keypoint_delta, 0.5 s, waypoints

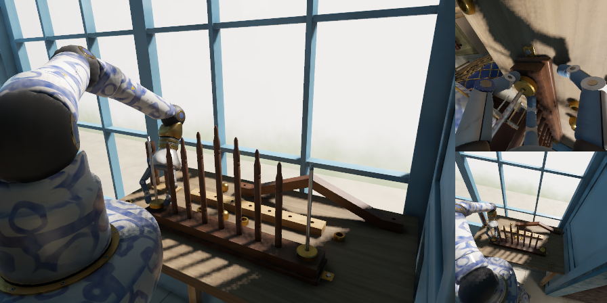R -213 423 785, -15 84 -52, 95 27 16, 63, tips 0 -30 148, 48 28 147, -29 17 148. Base. Camera 473, -1 34 94, 100 4 0

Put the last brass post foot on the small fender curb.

R500499500491498499509503502t500488499i500500500m499500500 B500500500
